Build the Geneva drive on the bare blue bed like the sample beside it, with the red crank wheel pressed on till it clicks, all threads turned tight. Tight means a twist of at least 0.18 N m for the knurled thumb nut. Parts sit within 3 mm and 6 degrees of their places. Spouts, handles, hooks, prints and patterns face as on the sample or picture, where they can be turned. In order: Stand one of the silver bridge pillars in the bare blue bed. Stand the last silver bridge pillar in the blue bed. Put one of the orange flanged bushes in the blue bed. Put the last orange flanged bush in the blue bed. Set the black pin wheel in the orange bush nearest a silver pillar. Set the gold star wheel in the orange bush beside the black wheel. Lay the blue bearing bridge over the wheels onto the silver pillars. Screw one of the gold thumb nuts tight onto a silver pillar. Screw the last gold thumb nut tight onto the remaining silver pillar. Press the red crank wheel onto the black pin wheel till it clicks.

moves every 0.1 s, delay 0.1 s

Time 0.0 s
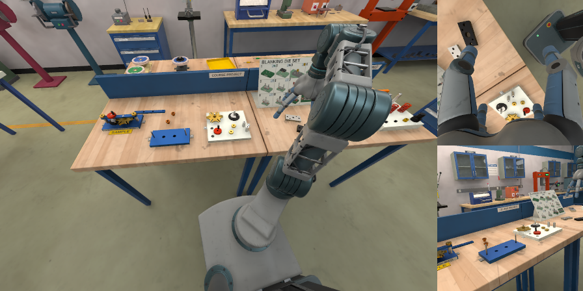C554 R584604372500600500403500475161t500407658i593500658m500593658r407500658e560548305

hold
R500497500
R500490500e500491500
R500482500e500482500
R500478500e500477500
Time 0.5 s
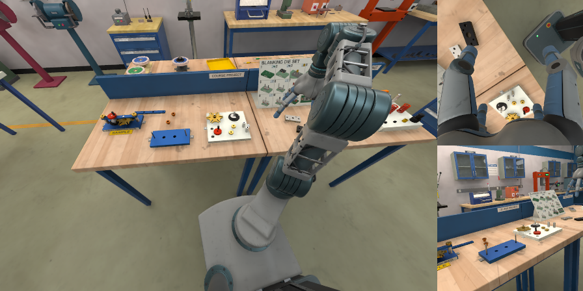C554 R584604372500600500403500475161t500407658i593500658m500593658r407500658e560549305

R500481500e500479500
R500487500e500486500
hold
hold
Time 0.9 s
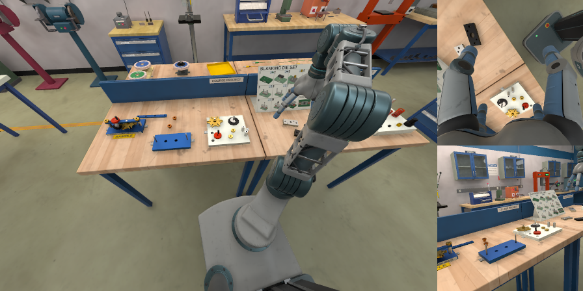C554 R584604372500600500403500475161t500407658i593500658m500593658r407500658e560548305

hold
hold
hold
B500500503
B500500510
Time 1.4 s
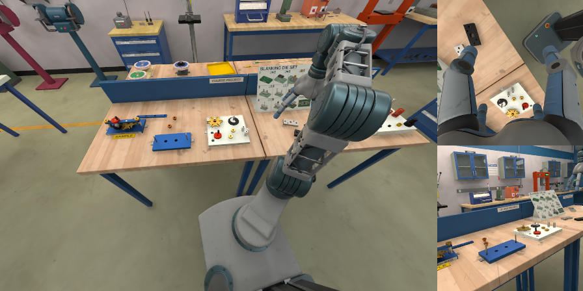C554 R584604372500600500403500475161t500407658i593500658m500593658r407500658e560548305

B500500519
B500500528
R499499500 B500500536
B500500543
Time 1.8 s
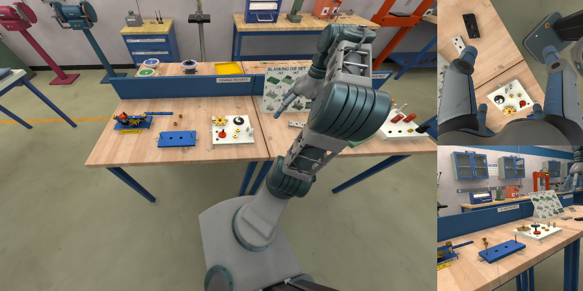C554 R584604372500600500403500475161t500407658i593500658m500593658r407500658e561548305

R499500501 B500500549
R499500501 B500500555
B499500561
B499500567
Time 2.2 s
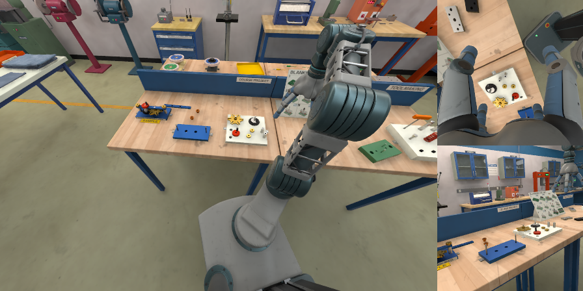C554 R583604372500600500403500475161t500407658i593500658m500593658r407500658e561548305

B500500571
R499500500 B500500575
B500500578
B500500580
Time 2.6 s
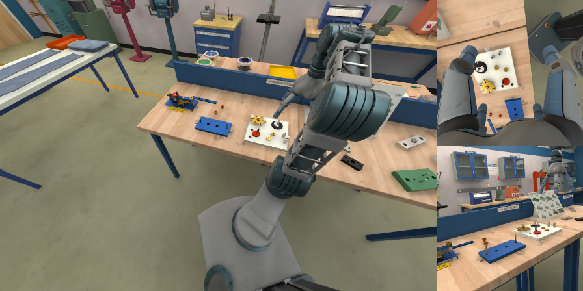C554 R583604372500600500403500475161t500407658i593500658m500593658r407500658e562548305

B500500581
B499500581
B499500581
B500500580
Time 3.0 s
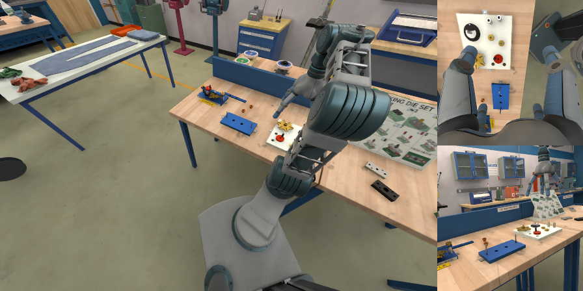C554 R583604372500600500403500475161t500407658i593500658m500593658r407500658e562548305

B500500577
B500500573
B500500569
B500500565
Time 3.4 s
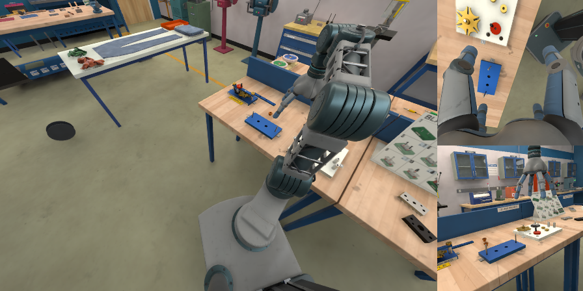C554 R583604372500600500403500475161t500407658i593500658m500593658r407500658e561548305

B500500560
B500500553
R501500500 B499500546
R501500500 B499500539
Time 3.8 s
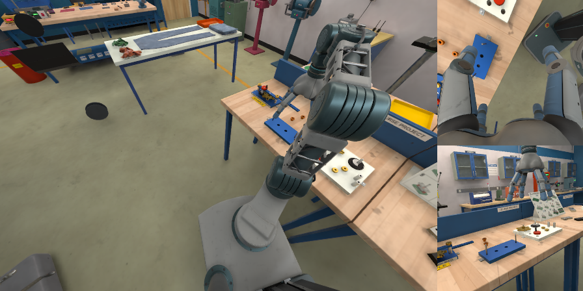C554 R583604372500600500403500475161t500407658i593500658m500593658r407500658e561548305

B500500532
B500500524
B500500515
R501500499 B500500507
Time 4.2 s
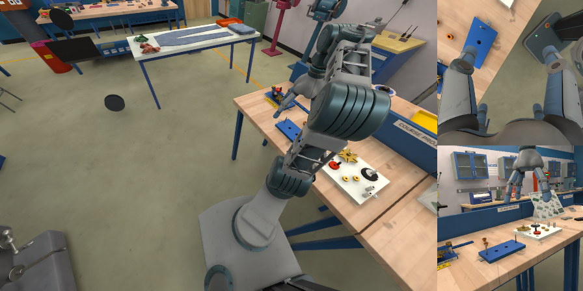C554 R583604372500600500403500475161t500407658i593500658m500593658r407500658e561548305

B504500502
B512500500
B522500501
B532500501
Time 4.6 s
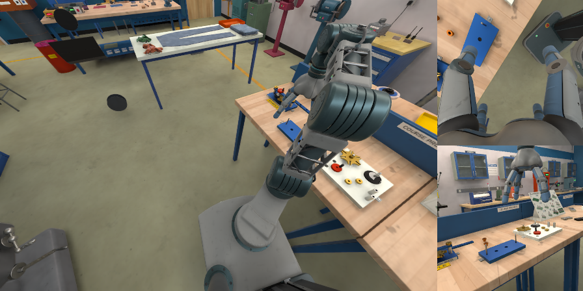C554 R584604372500600500403500475161t500407658i593500658m500593658r407500658e560548305

B542500502
B550500503
B556500504
B561500504
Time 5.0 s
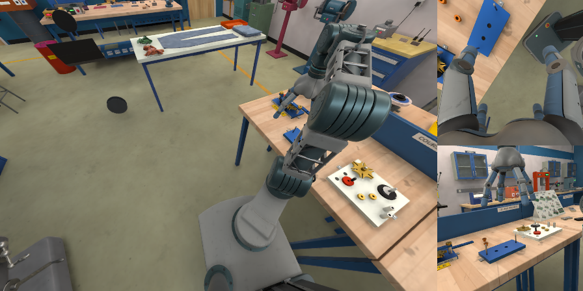C554 R584604372500600500403500475161t500407658i593500658m500593658r407500658e561548302

B564500504
B566500505
B566501505
B563501504
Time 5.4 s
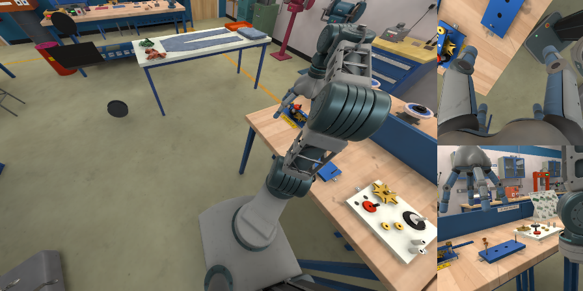C554 R584604372500600500403500475161t500407658i593500658m500593658r407500658e561548302

B559500502
B554500501
B548500503
B540500503
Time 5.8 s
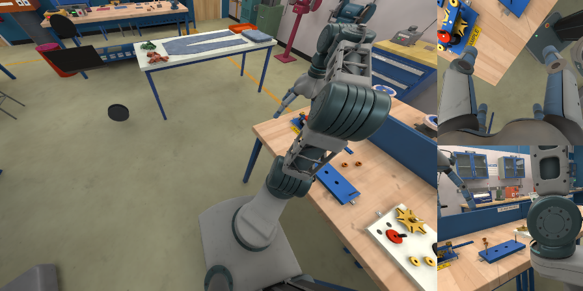C554 R584604372500600500403500475161t500407658i593500658m500593658r407500658e561548303

B530500502
B520500501
B510500501
B502500498
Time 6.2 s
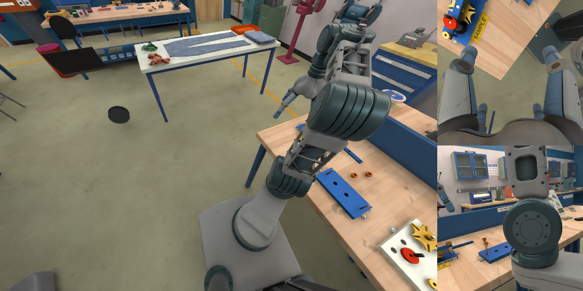C554 R584604372500600500403500475161t500407658i593500658m500593658r407500658e561548305

B500500491
B501500482
B502500473
R501501500 B503500466
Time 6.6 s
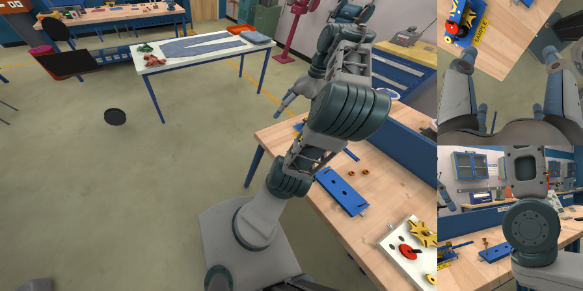C554 R584604372500600500403500475161t500407658i593500658m500593658r407500658e560548305

B503500459
R501500500 B504500453
B505500446
B505500441
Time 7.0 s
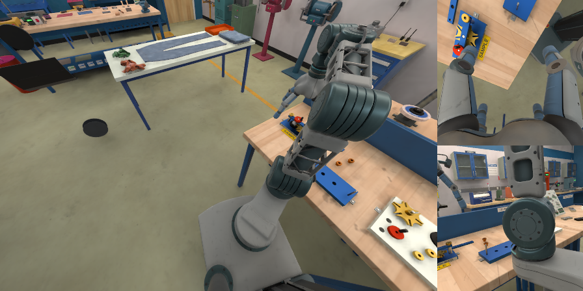C554 R584604372500600500403500475161t500407658i593500658m500593658r407500658e559548306

B505500435
R501500499 B506500431
B507500426
B507500423
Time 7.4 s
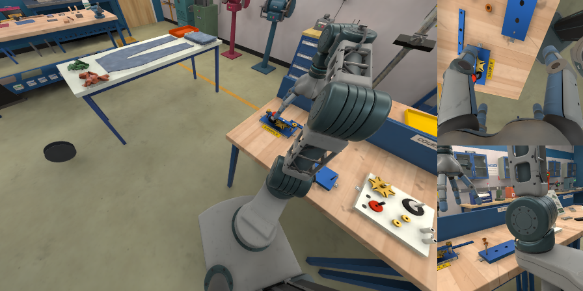C554 R584604372500600500403500475161t500407658i593500658m500593658r407500658e559548306

B507500421
B507500419
B507500418
B507499417
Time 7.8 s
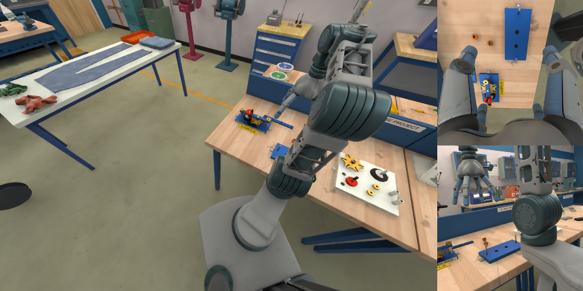C554 R584604372500600500403500475161t500407658i593500658m500593658r407500658e559548306

B507499418
B507499420
B507499423
B506499427
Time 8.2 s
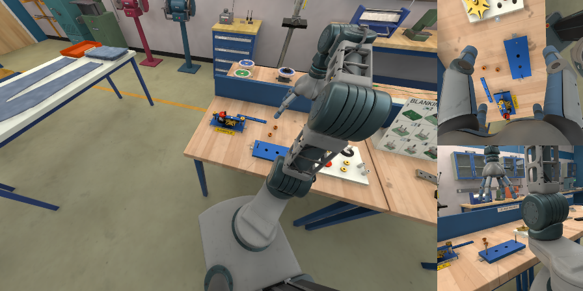C554 R584604372500600500403500475161t500407658i593500658m500593658r407500658e559548306

B506499431
B506499435
B505500440
B504500447
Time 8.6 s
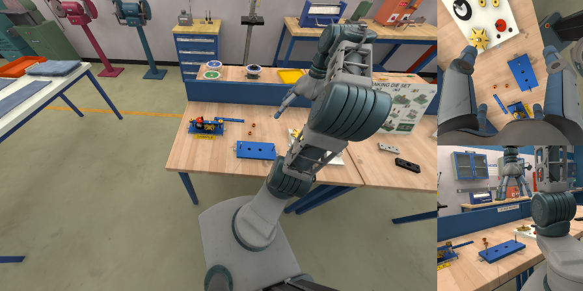C554 R584604372500600500403500475161t500407658i593500658m500593658r407500658e559548305

B504500453
R499499500 B504500460
B503500467
R499500500 B502500475
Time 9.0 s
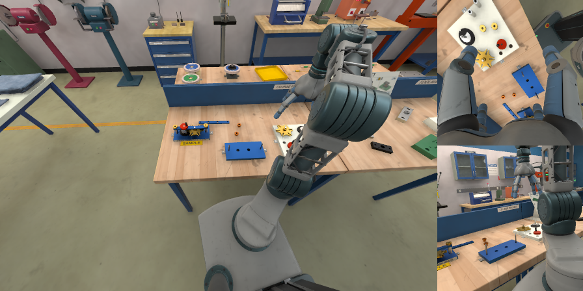C554 R584604372500600500403500475161t500407658i593500658m500593658r407500658e560548305

B501500483
R499500501 B501500491
hold
R499499500
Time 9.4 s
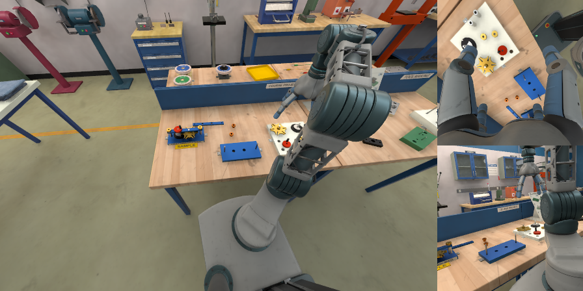C554 R584604372500600500403500475161t500407658i593500658m500593658r407500658e560548305

hold
hold
hold
R505504501500502500500t500511500i490500500m500490500r510500500e510500496
R511509501500504500500t500512500i488500500m500488500r512500500e515500496
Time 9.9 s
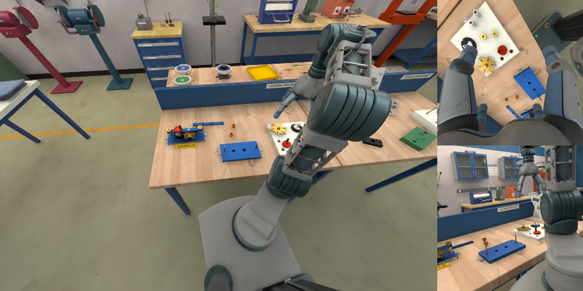C554 R584604372500600500403500475161t500407658i593500658m500593658r407500658e560548305

R522516501500508500500t500511500i489500500m500489500r511500500
R531523503500511500500t500510499i490500499m500490499r510500499
R537529504500514500500t500511500i489500500m500489500r511500500
R542532503500516499500t500511500i489500500m500489500r511500500
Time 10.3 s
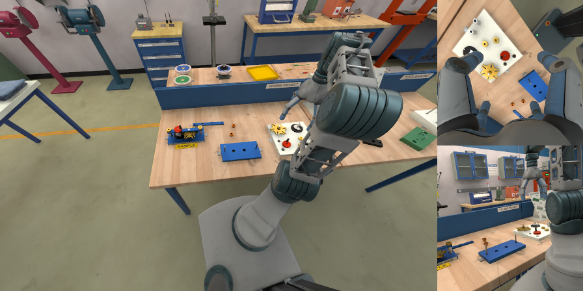C554 R592611373500600500401500485140t500421658i580500658m500580658r420500658e566548306

R543532503501516499500t500512500i489500500m500489500r511500500
R543532504501516499500t500511500i489500500m500489500r511500500
R544532504500516500500t500511500i489500500m500489500r511500500
R543533504500516500500t500512500i489500500m500489500r511500500
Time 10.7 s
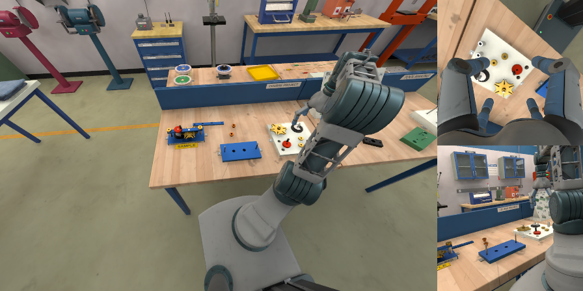C554 R610625375500600500400500509112t500436658i567500658m500567658r433500658e574551313

R542533504501516499500t500512500i489500500m500489500r511500500
R540531504501515499500t500512500i488500500m500488500r512500500
R535526504501513499500t500512500i488500500m500488500r512500500
R528520503500510499500t500513500i488500500m500488500r512500500
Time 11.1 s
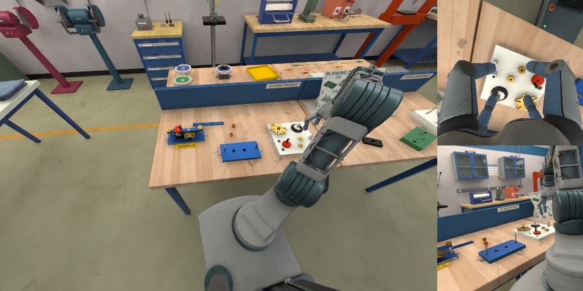C554 R628639376499600500405499532085t500450658i554500658m500554658r446500658e585556321

R518513502500506499500t500513500i487500500m500487500r513500500
R510508501501503499500t500513500i487500500m500487500r513500500
R506504501t500512500i487500500m500487500r513500500
R503502500t500506500i487500500m500487500r513500500
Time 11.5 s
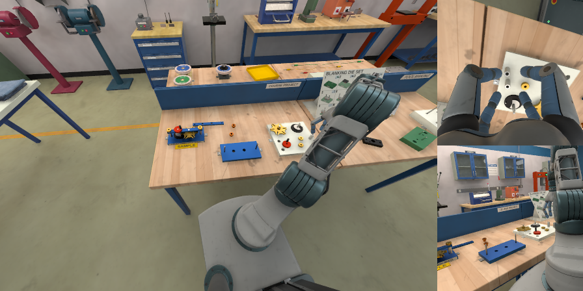C554 R637645377500600500409500541054t500466658i539500658m500539658r461500658e591561325

Rt500504498i495500498m500495498r505500498
R500500500t500513494i481500492m500481492r519500492
Rt500504499i493500498m500493498r507500498
Rt500510496i482500493m500482493r518500493
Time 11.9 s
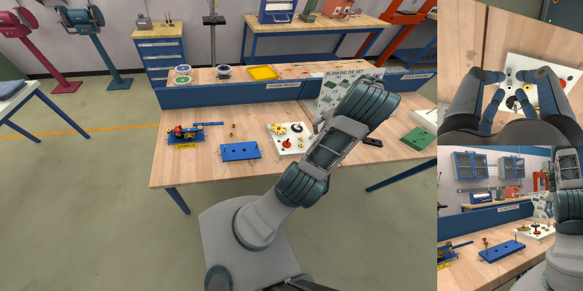C554 R638646377500600500409500542031t500476656i527500656m500527656r473500656e592561325

Rt500515492i475500486m500475486r525500486
Rt500494503i507500504m500507504r493500504
hold
hold
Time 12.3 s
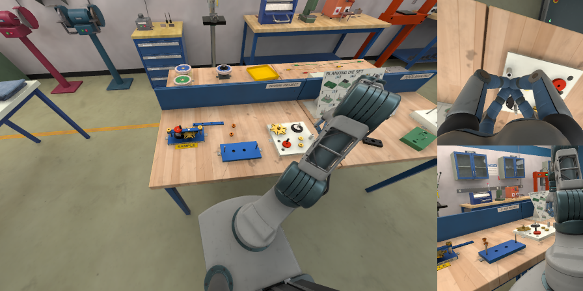C554 R638646377500600500409500542006t500487652i511500650m500511651r489500650e592561325

R501504500
R502509500
R502516500499500500500
R501521500
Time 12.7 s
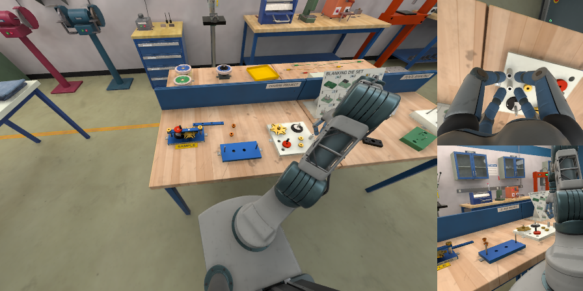C554 R638648377500600500409500542031t500475658i525500657m500525657r475500657e592561326

R500520501
R500516500
R500511500
R500507500
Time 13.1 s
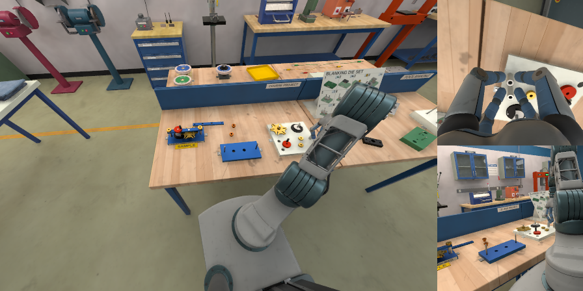C554 R639656377500600499409500542032t500475658i525500658m500525658r475500658e594564328

R499504500
hold
R500500500
hold
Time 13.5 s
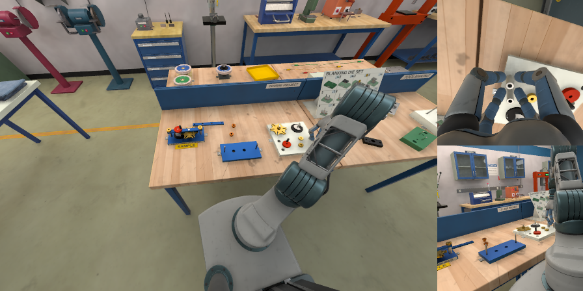C554 R639658377500600499409500542032t500475658i525500658m500525658r475500658e594564328

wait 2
Rt500505500i495500500m500495500r505500500
hold
Rt500506500i495500500m500495500r505500500
Rt500506500i495500500m500495500r505500500
Rt500506500i495500500m500495500r505500500
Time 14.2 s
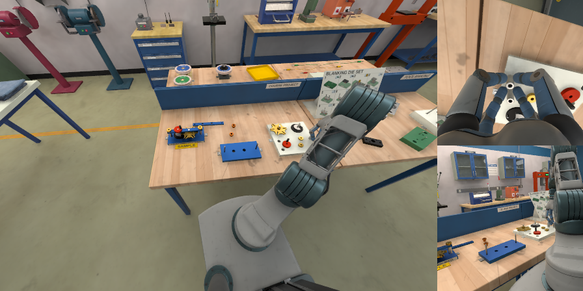C554 R639658377500600500409500542023t500480658i521500658m500521658r479500658e594564328

Rt500506500i495500500m500495500r505500500
Rt500506500i494500500m500495500r506500500
Rt500501500i494500500m500499500r506500500
Rt500504497i495500497m500494497r505500497
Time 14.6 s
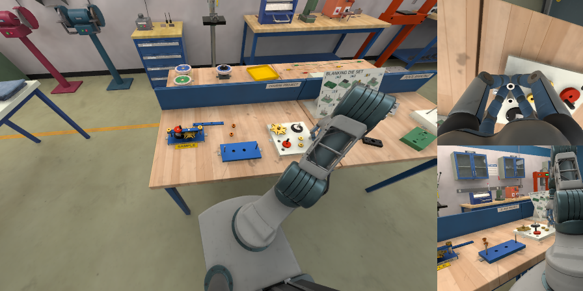C554 R639658377500600500409500542013t500486658i516500658m500517658r484500658e594564328

Rt500509494i487500492m500486492r512500492
Rt500514492i480500488m500479488r519500488
Rt500515492i479500487m500478487r521500487
R499497500t500514493r520500489
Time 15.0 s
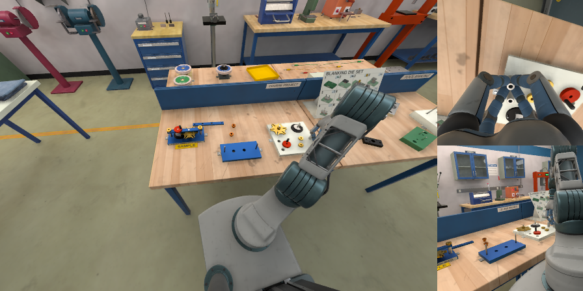C554 R639658377500600499409500542010t500487657i515500657m500516657r485500657e594564328

R498491500
R490485499i480500488
R477480497500501500500
R463482496
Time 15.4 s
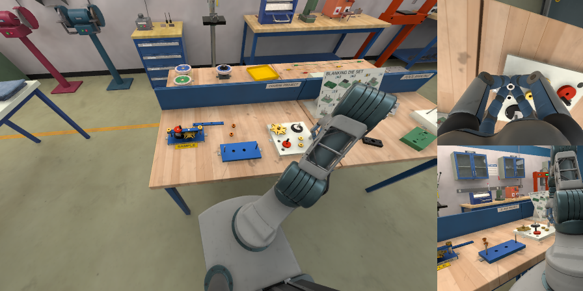C554 R637655377500600500409500542010t500487657i514500657m500516657r486500657e592562327

R453488495500502500500
R447494495500502501500
R446495495500502501500
R447495495e473489483
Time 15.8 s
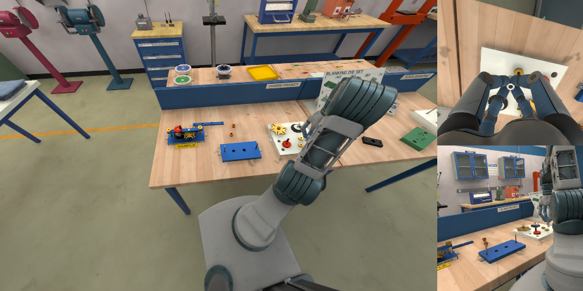C554 R618649375500600500410500544010t500487657i514500657m500516657r486500657e580554321

R447495494499502500500e475491483
R447496494499502501500
R447496495500502501500
R447496495500502501500
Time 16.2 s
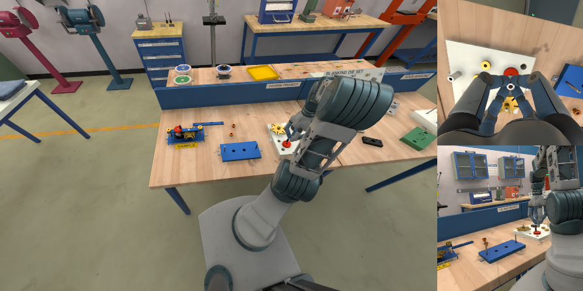C554 R595647373500600500411500546010t500487657i515500657m500516657r486500657e569550314

R447495494499502501500
R447495494499502501500
R447495495
R453496495500501500500
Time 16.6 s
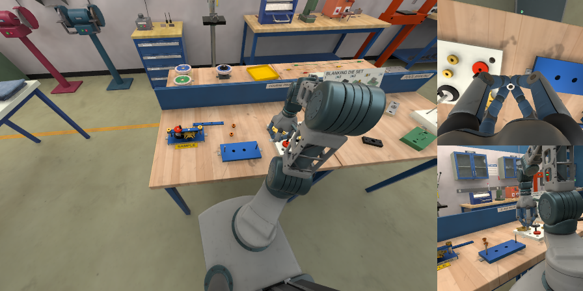C554 R573645370500600500413500549010t500487657i514500657m500516657r486500657e559548307

R462497496500502500500
R472498497
R482498498
R489499499
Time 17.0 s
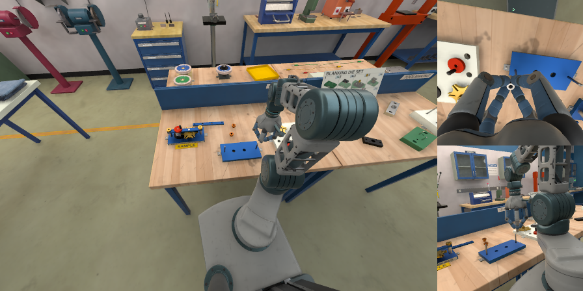C554 R556644368501600500414500551010t500487657i514500657m500516657r486500657e553548303

R494500500
hold
hold
R500500500500500501500
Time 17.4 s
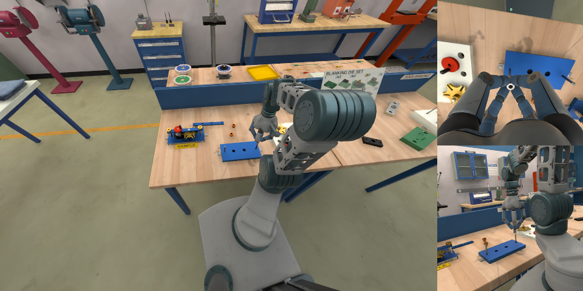C554 R552644368500600500414500551010t500487657i514500657m500516657r486500657e552548303

hold
hold
hold
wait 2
R501502500
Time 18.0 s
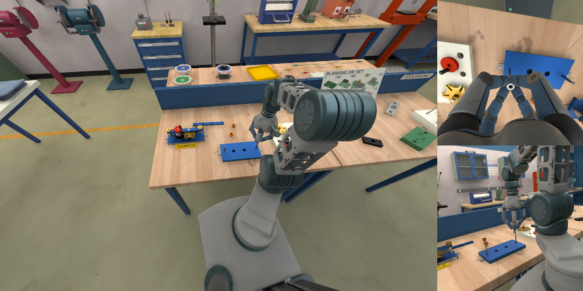C554 R552644368499600500414499551010t500487657i514500657m500516657r486500657e552548303

R502504500500500499500
R502506500
R500507500
R500511500
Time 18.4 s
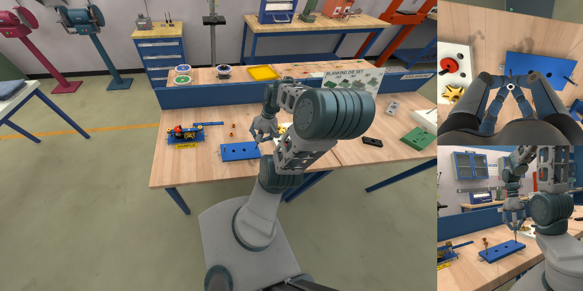C554 R553646368500600500414500551010t500487657i514500657m500516657r486500657e552548303

R500514500
R500517500
R500519500
R500519499
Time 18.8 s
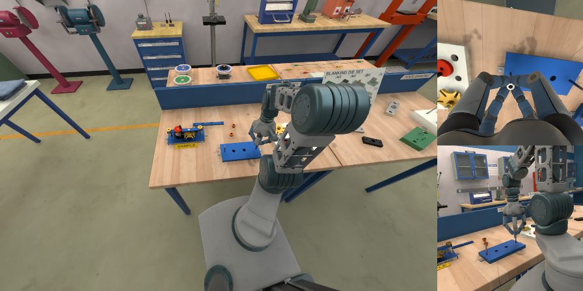C554 R553652368500600500414500551010t500487657i514500657m500516657r486500657e552548307

R500516500
R500511500
R500506500
R500503500
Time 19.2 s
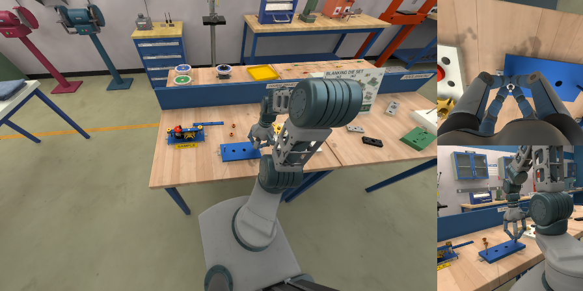C554 R553658368500600500414500551010t500487657i514500657m500516657r486500657e552548311

hold
R500501500
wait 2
Rt500507497i489500495m500489495r510500495
R500500500t500501500i501500500m500499500r501500500
R500499500t500498500i502500500m500502500r498500500
R500498500t500496500i504500500m500504500r496500500
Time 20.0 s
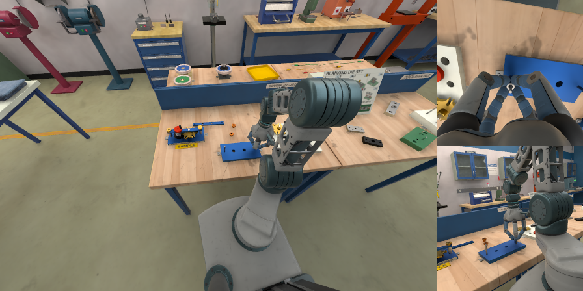C554 R553659368500600500414500551011t500486658i515500658m500516658r485500657e552548312

R500494500t500489499i510500499m500510499r490500499
R501488500t500489499m500510499r490500499
R503477500t500493500i506500500m500505500r493500500
R508469502
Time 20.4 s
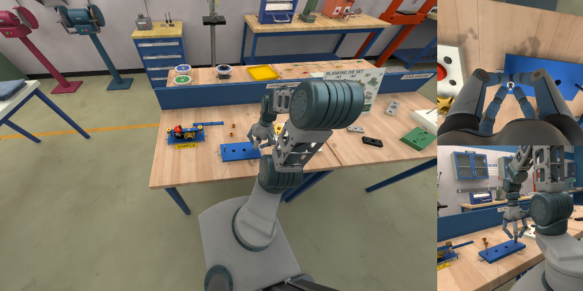C554 R553656368500600500414500551029t500477657i523500657m500524657r477500657e552548310

R523472505500501500500
R537481508499503500500
R546492511499504500500
R549500512500504500500
